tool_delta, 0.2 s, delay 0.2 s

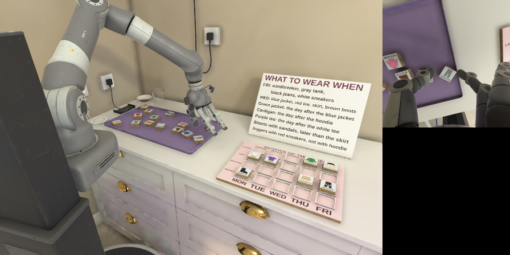R 28 454 934, 11 99 3, 63 -4 -78, 51, tips 0 -38 176, 30 119 162, 0 36 178, -30 121 160. Base. Camera 533, -2 45 89, 100 4 0

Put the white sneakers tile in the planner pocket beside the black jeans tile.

R460386492504495462501t500500500i500504496m500500500r500504496 B500500500
